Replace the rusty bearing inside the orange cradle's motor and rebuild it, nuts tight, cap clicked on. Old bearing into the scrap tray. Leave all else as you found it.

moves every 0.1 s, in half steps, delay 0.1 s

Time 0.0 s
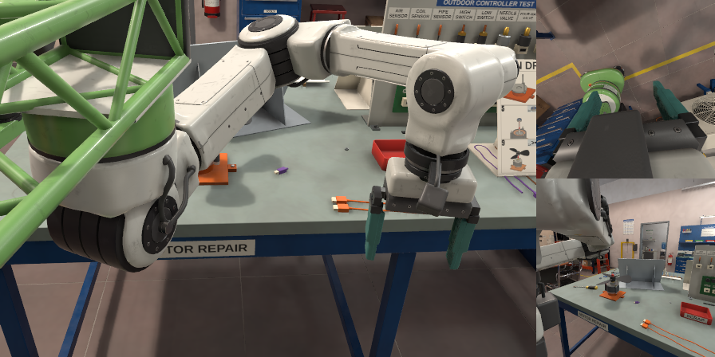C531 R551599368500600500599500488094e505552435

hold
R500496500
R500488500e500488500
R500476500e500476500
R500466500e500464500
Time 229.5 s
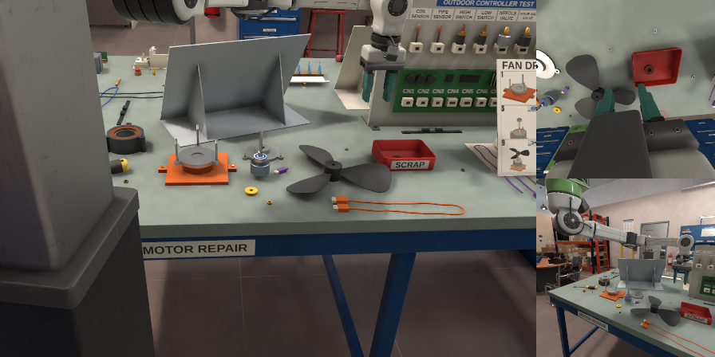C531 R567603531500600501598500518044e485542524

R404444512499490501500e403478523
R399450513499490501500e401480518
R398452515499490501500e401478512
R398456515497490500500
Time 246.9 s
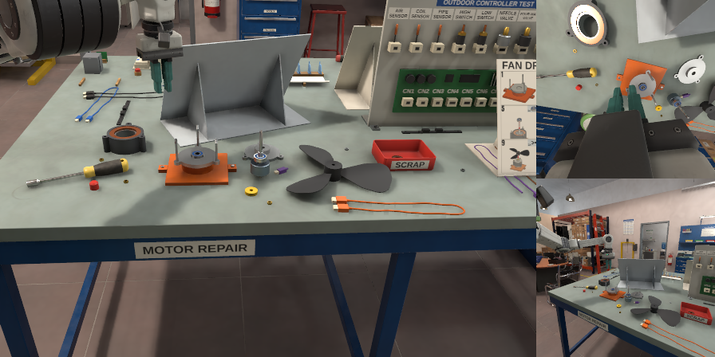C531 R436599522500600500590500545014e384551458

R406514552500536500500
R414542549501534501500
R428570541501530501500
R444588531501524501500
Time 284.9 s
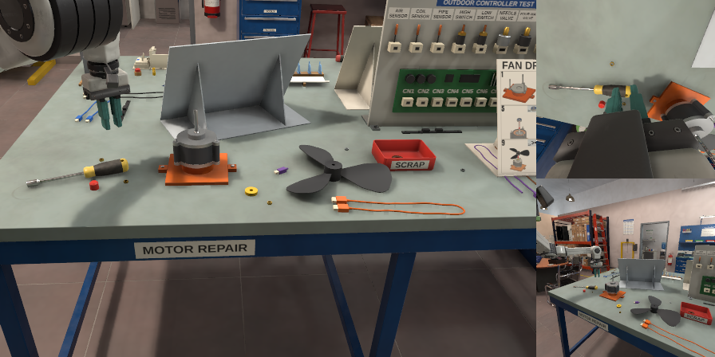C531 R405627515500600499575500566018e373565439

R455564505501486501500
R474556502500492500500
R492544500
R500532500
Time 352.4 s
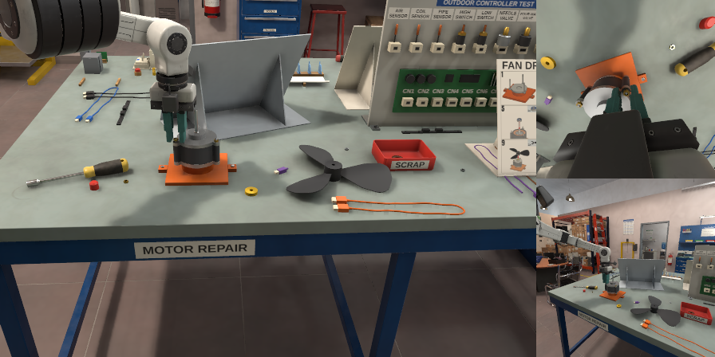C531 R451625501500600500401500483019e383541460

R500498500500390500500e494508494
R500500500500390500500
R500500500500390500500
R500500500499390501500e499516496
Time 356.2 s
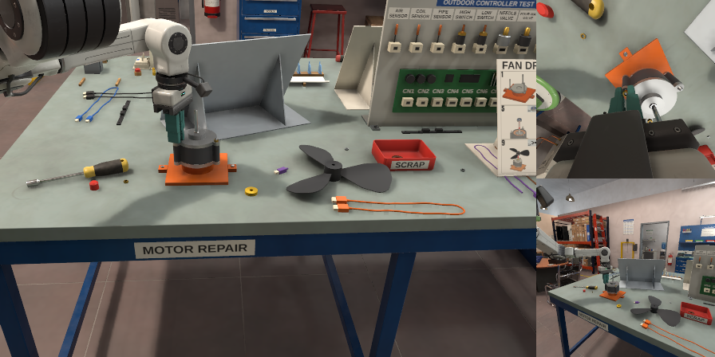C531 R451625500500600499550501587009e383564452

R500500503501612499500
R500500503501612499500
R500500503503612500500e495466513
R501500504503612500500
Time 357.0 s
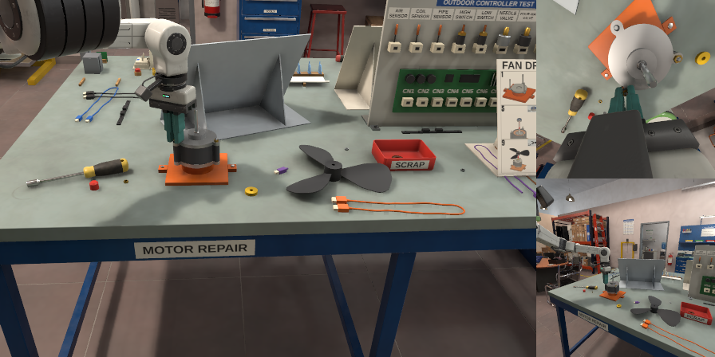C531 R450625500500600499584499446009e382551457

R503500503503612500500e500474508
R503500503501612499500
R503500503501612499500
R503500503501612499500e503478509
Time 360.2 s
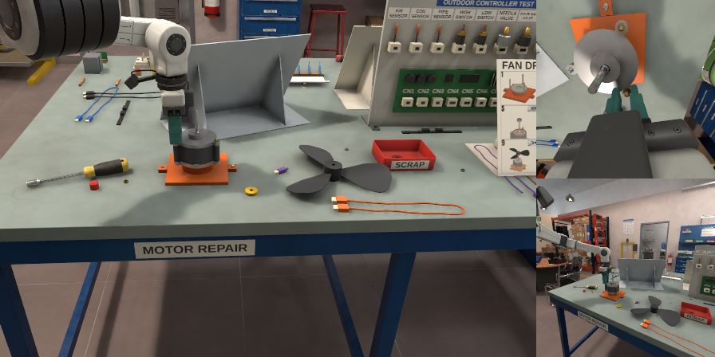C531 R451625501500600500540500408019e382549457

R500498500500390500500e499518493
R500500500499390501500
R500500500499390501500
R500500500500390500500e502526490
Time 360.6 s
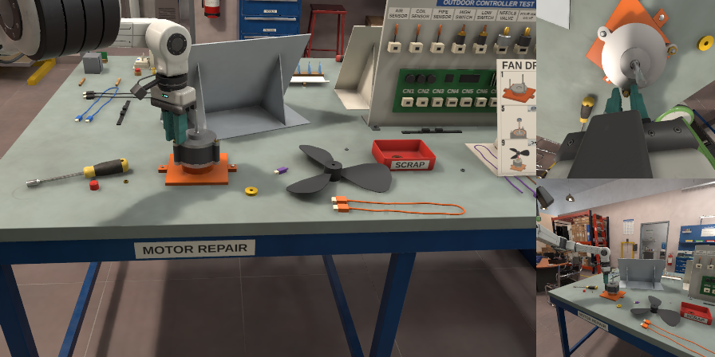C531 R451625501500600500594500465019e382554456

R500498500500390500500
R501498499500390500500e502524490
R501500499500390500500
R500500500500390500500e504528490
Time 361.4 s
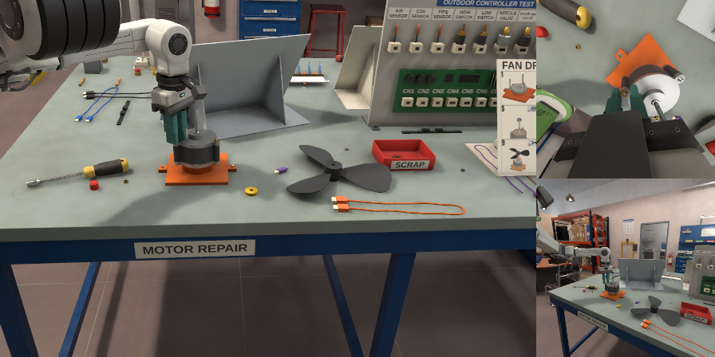C531 R451625501500600500531500595019e384567451

R500498500500414500500
R500498500500456500500
hold
hold
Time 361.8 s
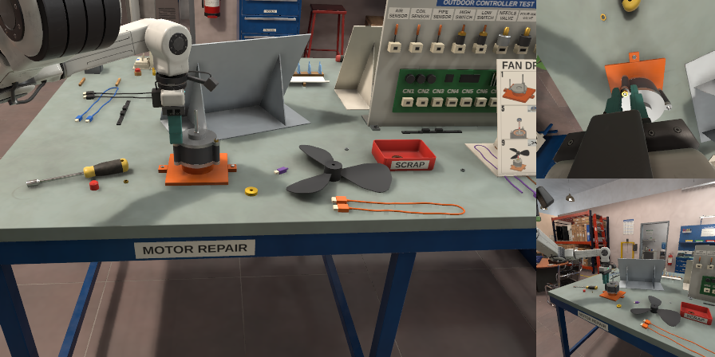C531 R451625501500600500482500598019e385570450

hold
R500498500500500500481
hold
hold
R500500500500508500500
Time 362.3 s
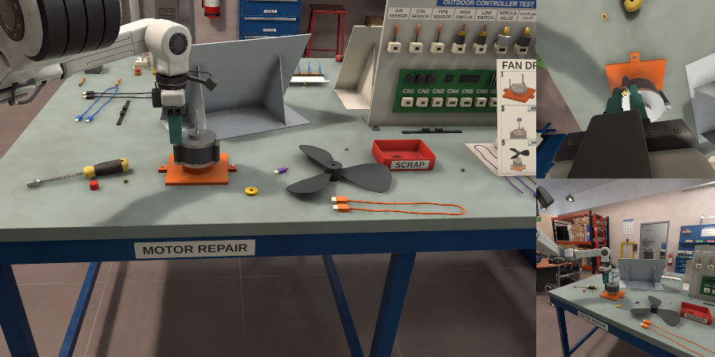C531 R451625500500600500482500598010e385570450

R500500503500546500500
R500500503500586500500e491470511
R500500503501606499500
R500500503503610500500e490462513
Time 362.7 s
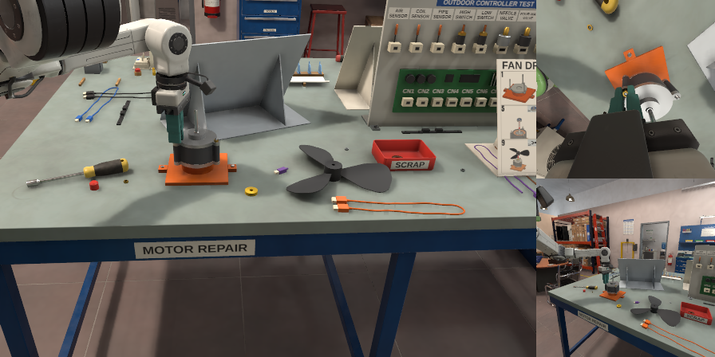C531 R451625500500600499532501595009e384566452

R500500503503612500500
R500500503503612500500
R500500503501612499500e495468513
R500500503501612499500
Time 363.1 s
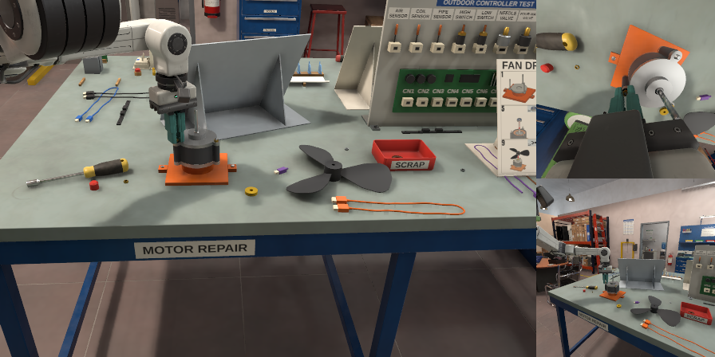C531 R451625500500600499591500542009e382559454

R500500503503612500500
R501500504503612500500e500470511
R501500504503612500500
R501500504503612500500
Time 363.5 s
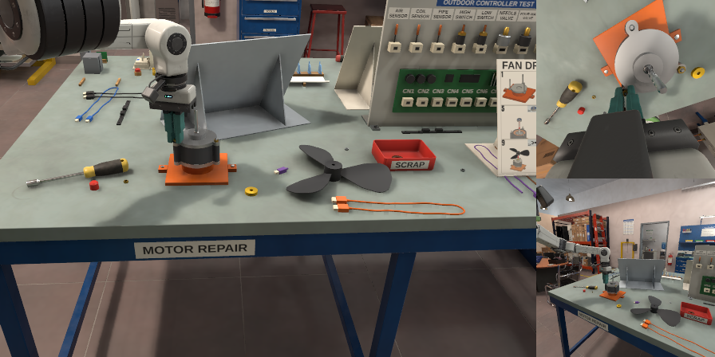C531 R450625500500600499593500464009e382553456

R501500504501612499500e498472510
R503500503501612499500
R503500503503612500500
R503500503503612500500e501480507
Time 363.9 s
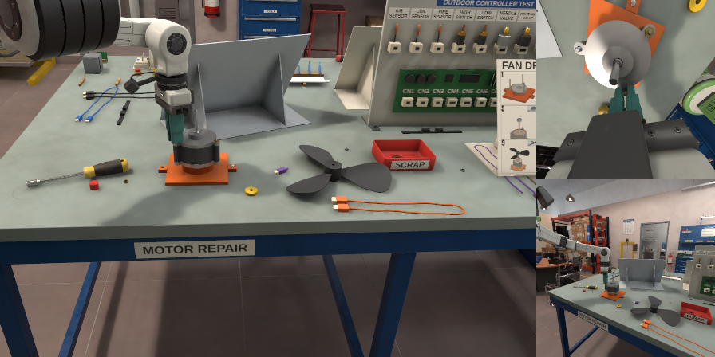C531 R450625500500600499538499408009e382549458

R503500503501612499500
R503500503501612499500e501478507
R503500503501612499500
R501500501501612499500
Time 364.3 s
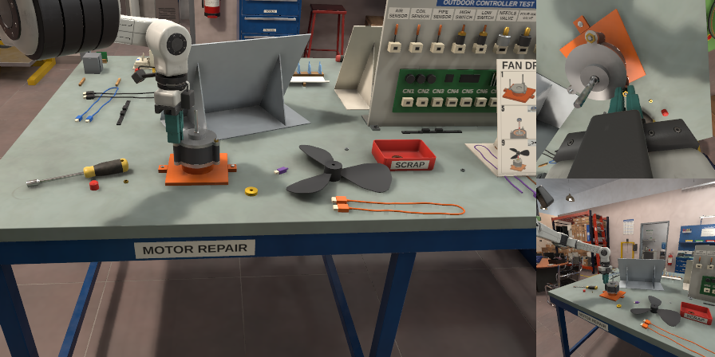C531 R450625500499600499460499408009e383544459

R503500500501612499500e503482506
R503500500501612499500
R503500500501610499500
R503500500500610500500e503486506
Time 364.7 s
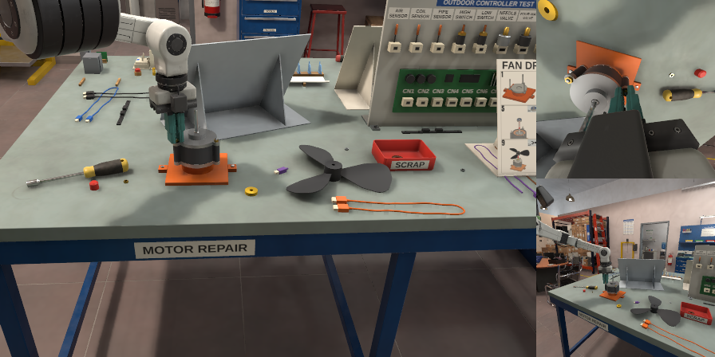C531 R450625501500600500410500457009e383542460

R503500500500610500500
R501500501500604500510e501484504
R500500500501566499500
R500500500500526500500
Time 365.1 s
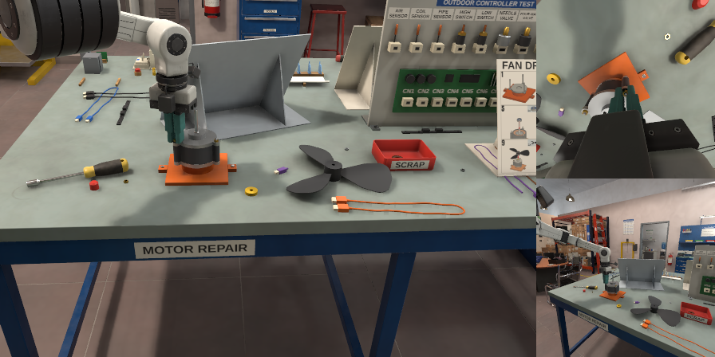C531 R451625501500600500406500533009e384538461

R500500500500504500500
hold
R500500500
R500500500500492500500
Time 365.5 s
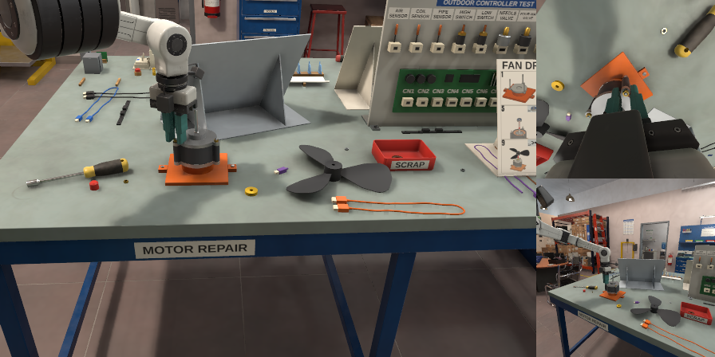C531 R451625501500600500406500535019e384539461

R500500500500456500500
R500498500500414500500e496508496
R501498499500394500500
R501500499500390500500e500514497
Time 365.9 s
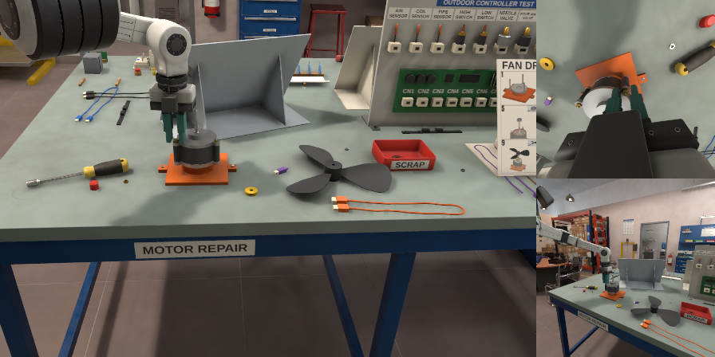C531 R451625501500600500401500484019e383540461

R500500500500390500500
R500500500500390500500e499514496
R500500500500390500500
R499500499500390500500e499514496
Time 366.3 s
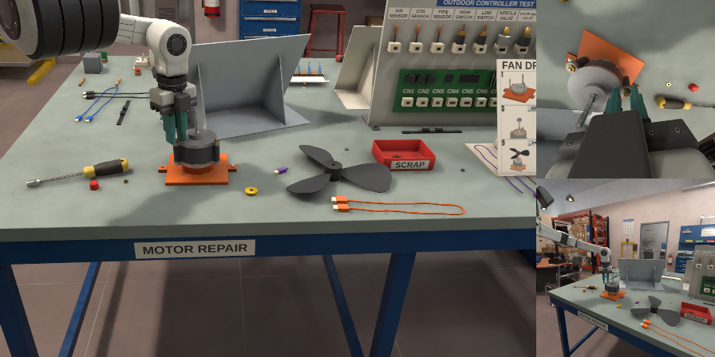C531 R451625501500600500435500424019e383543460

R499498499500390500500
R500498500500390500500e497514494
R501500499500390500500
R500500500499390501500
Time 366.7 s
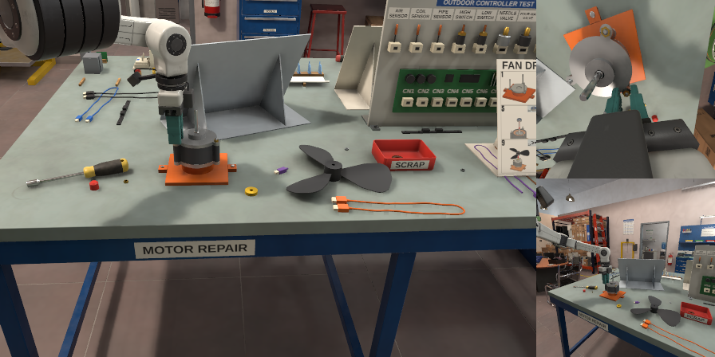C531 R450625501500600500510500400019e382546458

R500500500499390499500e500518494
R500500500500390500500
R501498499500390500500
R501500499500390500500e502524493
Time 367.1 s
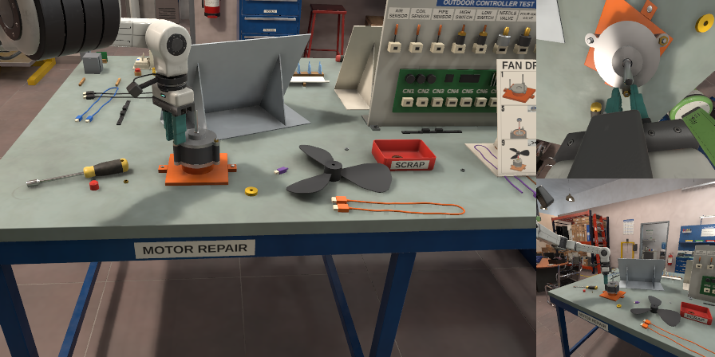C531 R451625501500600500584500446019e382552457

R500500500500390500500
R500500500500390500500
R500498500500390500500e503526492
R500498500499390501500
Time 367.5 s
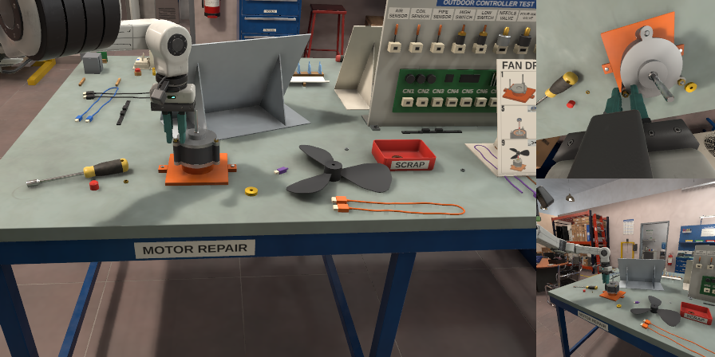C531 R451625501500600500597500524019e382557455

R500500500499390499500e504526490
R500502500500390500500
R500500500500390500500e506528489
R501500499500390500500
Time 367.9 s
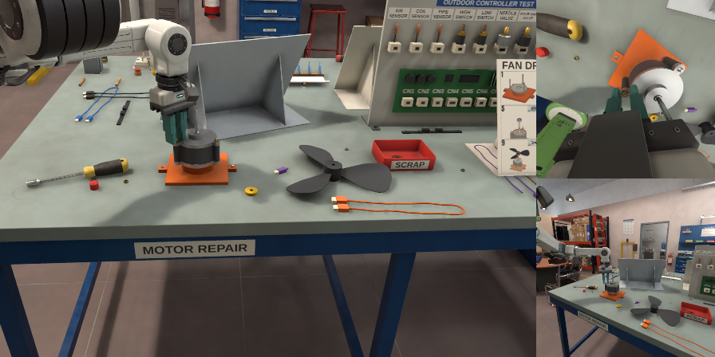C531 R451625501500600500550500587019e384563452

R500498500500390500500
R500500500500398500500e509530489
R500500500500434500500
hold
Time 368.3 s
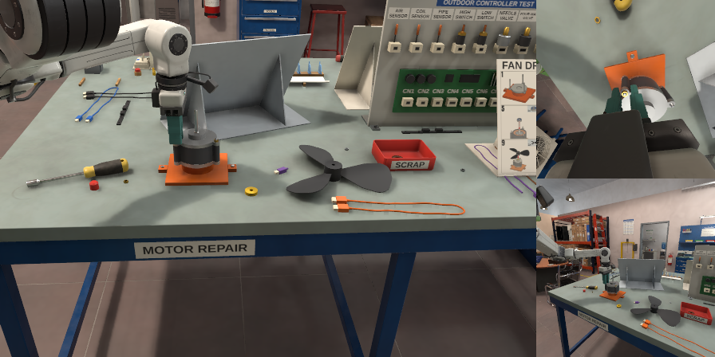C531 R451625501500600500485500599019e385569450

R500498497500496500500
hold
R500500500
R500500500500500500481
hold
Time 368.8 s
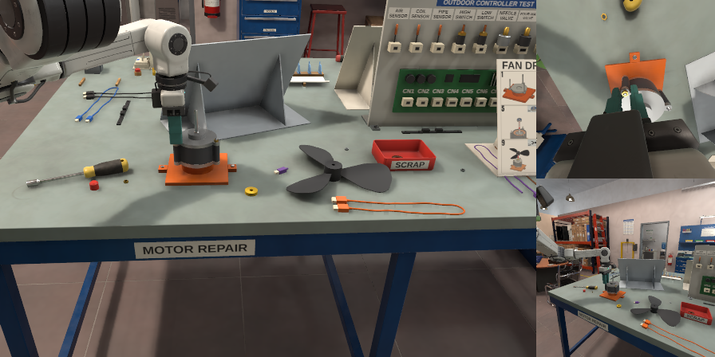C531 R451625501500600500483500598019e385570450

hold
hold
hold
hold
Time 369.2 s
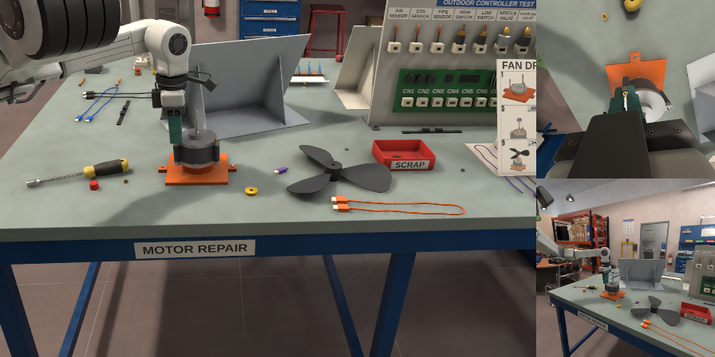C531 R451625500500600500483500598009e385570450

R500500503500508500500
R500500503500546500500
R500500503501586501500e493472513
R500500503503606500500
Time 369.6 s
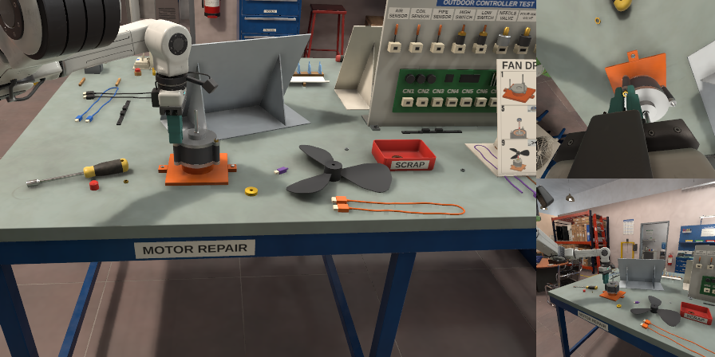C531 R451625500500600499514501599009e384567451

R500500503501610499500e491464514
R500500503500610500500
R500500503503612500500
R500500503503612500500e495466513
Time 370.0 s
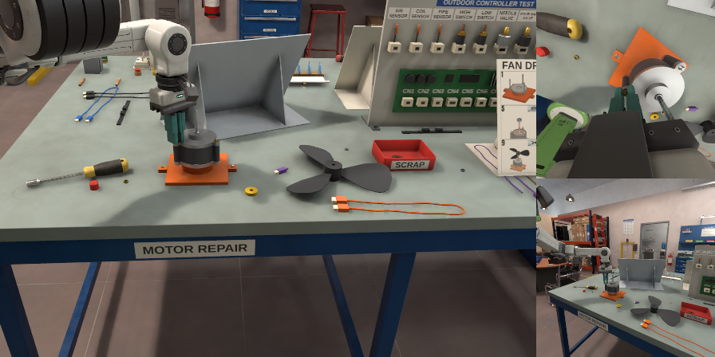C531 R451625500500600499581500559009e383561453

R500500503503612500500
R500500503503612500500
R501500504501612499500e500472511
R501500504501612499500
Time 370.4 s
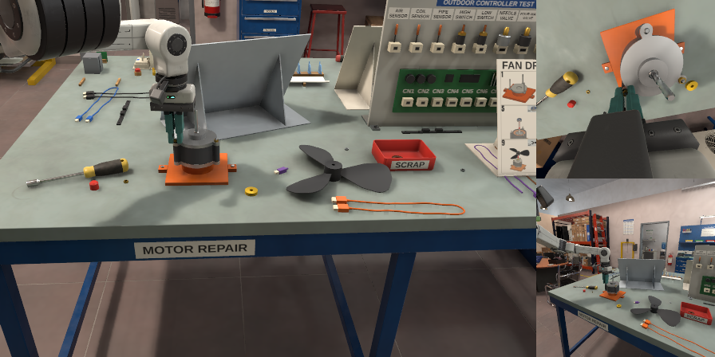C531 R450625500500600499600500493009e382556455

R501500504503612500500
R501500504503612500500e501474510
R503500503501610499500
R503500503501610499500e500474508
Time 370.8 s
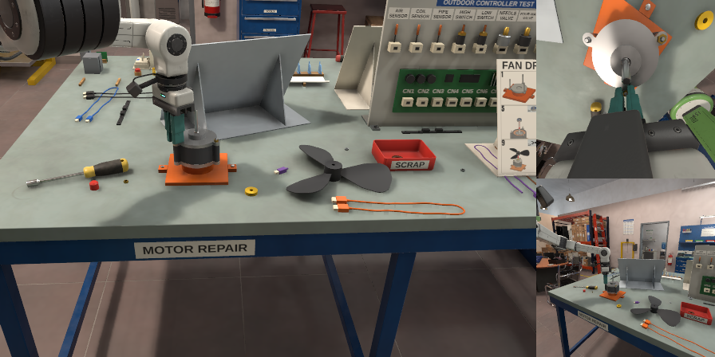C531 R450625500500600499556499417009e382549458

R503500503501612499500
R503500503501612499500
R503500503501612499500e500480506
R501500501501612499500
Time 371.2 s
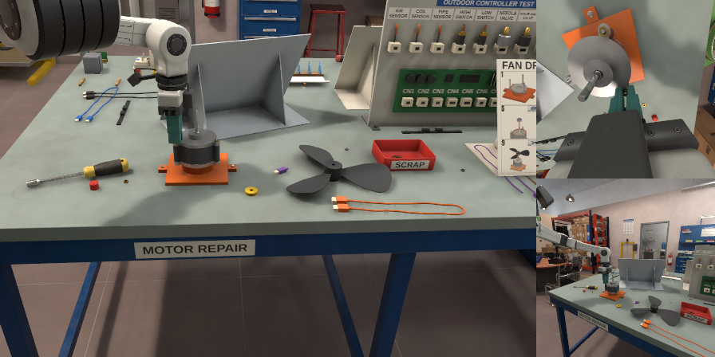C531 R450625500500600499479499402009e382545459

R501500501501612499500
R501500501501612499500e503484506
R501500501501612499500
R501500501501610499500e503480506
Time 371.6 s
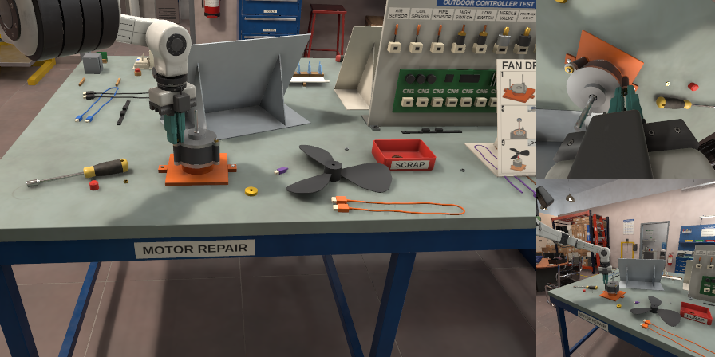C531 R450625500500600499414500448009e383542460

R501500501501610499500
R501500501501610499500
R501500501500602500510
R501500501500566500500e506492506
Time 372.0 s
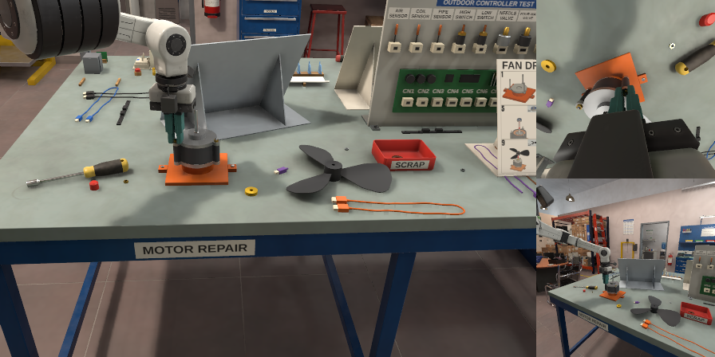C531 R450625500500600499403500524009e383539461

hold
hold
R499500499500492500500
R499500499500456500500
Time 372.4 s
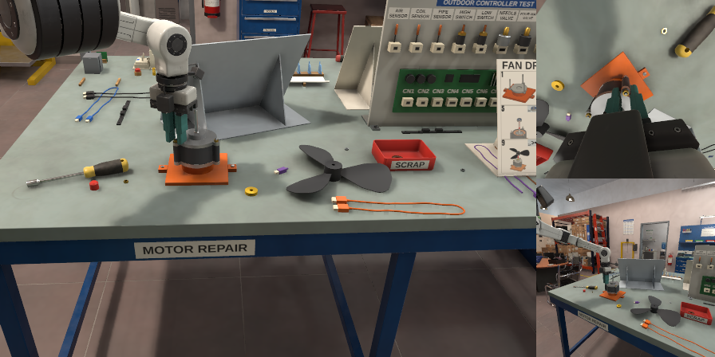C531 R451625501500600499406500533019e384539461

R500500500500414500500e496508496
R500500500500394500500
R500500500500390500500
R501500499500390500500e500512497
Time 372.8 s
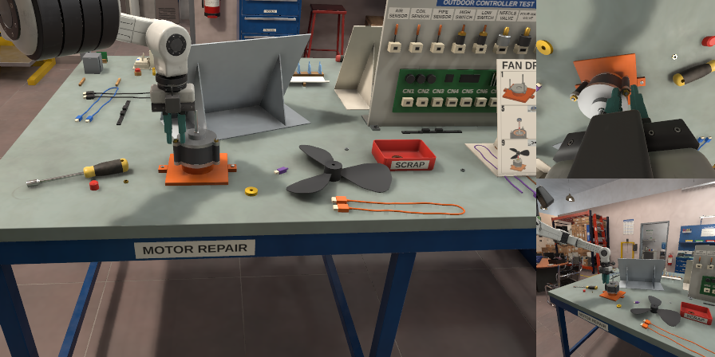C531 R451625501501600500406500465019e383541460

R500500500499390501500
R500500500499390501500
R500500500500390500500e497516494
R499500499500390500500
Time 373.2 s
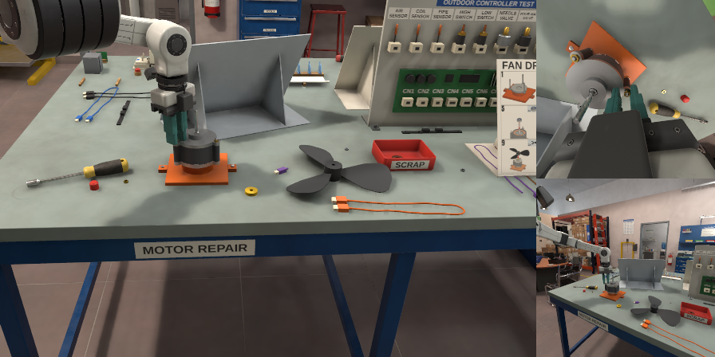C531 R451625501500600500461500408019e383544459

R499500499499390501500
R501500499499390501500e503518497
R500500500499390501500
R500500500500390500500e500518494
